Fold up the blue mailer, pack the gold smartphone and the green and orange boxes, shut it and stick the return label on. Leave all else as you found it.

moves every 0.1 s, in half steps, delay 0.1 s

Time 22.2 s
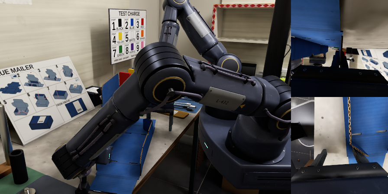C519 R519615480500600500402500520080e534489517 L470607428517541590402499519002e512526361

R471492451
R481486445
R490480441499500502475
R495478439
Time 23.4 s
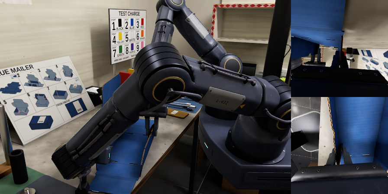C519 R510610458500600500402500520019e528492506 L470607428518541590402499520002e512526362

hold
hold
hold
hold
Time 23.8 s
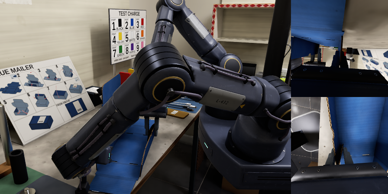C519 R510610458500600500402500520023e528492505 L470607428518541590402499520002e512526362

R504500502500500500496
hold
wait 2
R496500503500500500512
R491500504
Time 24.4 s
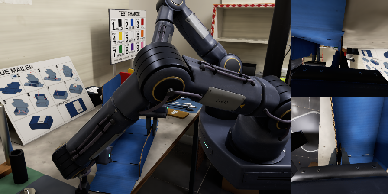C519 R510610458500600500402500521010e528492505 L470607428518541589402499520002e512526362

R491500504
R497492501
R500454500
R500416504496504498494
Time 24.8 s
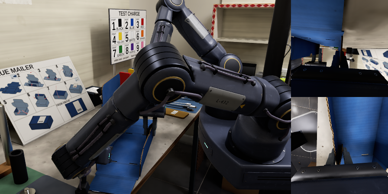C519 R508610459500600500402500521023e528492506 L470607428517541590402499520002e512526361

R498420521487530495500 L502498501499500502500
R496450543476556490492
R492482554470570489500
R490496555468574488500 L502500501
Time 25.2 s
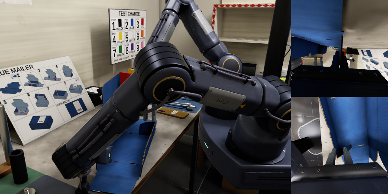C519 R508596463502600491408506540022e539486517 L470607428517541590402499520002e512526362

R491502554468574488496
R490502555468576488494
R486500558468578488500
R484500557468576488500
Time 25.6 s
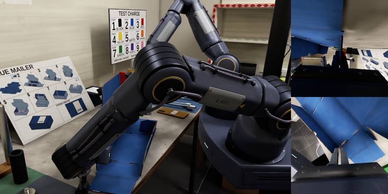C519 R505596475499594467443527578007e548486530 L470607428518541590402499520002e512526361

R482502558467574490500
R476506560467572490493
R459514558467560494500
R436522555470546502500
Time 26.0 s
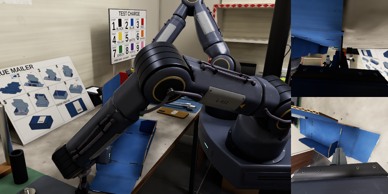C519 R501597487484585450492550586000e556488542 L470607428517541590402499520002e512526361

R416532545475528510500e478588579
R409540530480512512500
R420550499486504513500
R444554469493500510500
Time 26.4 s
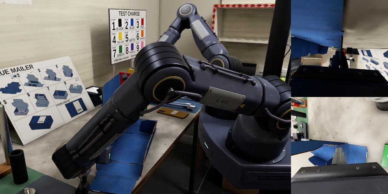C519 R484603497468573440509566575000e553505557 L470607428518541590402499520002e512526361

R496538455500500504500
R542520457508500502500
R567506456522502500500
R564500454530504498500
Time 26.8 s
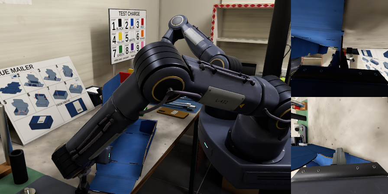C519 R481612490465571439507567574000e546514559 L470607428518541590402499520002e512526361

R542500465524504497500
hold
hold
hold
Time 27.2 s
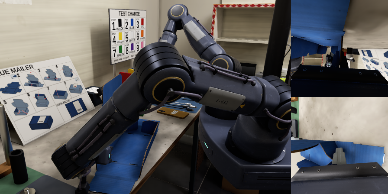C519 R490612484464580452510555583000e542503548 L470607428518541589402499520002e512526362

hold
R506498480509500496500
R509500464519500489500
R509498455524500488500
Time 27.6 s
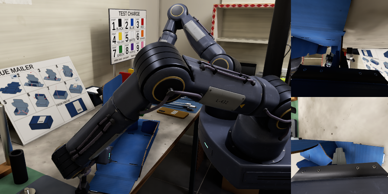C519 R490612484464580452510555583000e541501545 L470607428518541589402499520002e512526361

R506498458524502492500
R495498461527506500500
R487498460529506508500
R482498460529506513500
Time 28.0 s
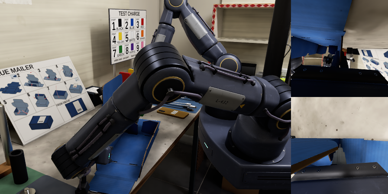C519 R491612474469590469514537592000e534489517 L470607428518541589402499520002e512526362

R472498463534508517500
R458498472536510521500e526504304
R464496479528506519500e529512351
R484496492e515510431
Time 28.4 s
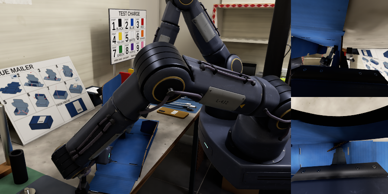C519 R486612468460591489516519597000e536486480 L470607428518541590402499520002e512526361

Re503504481
Re498502499
Re498502499
Re498502499
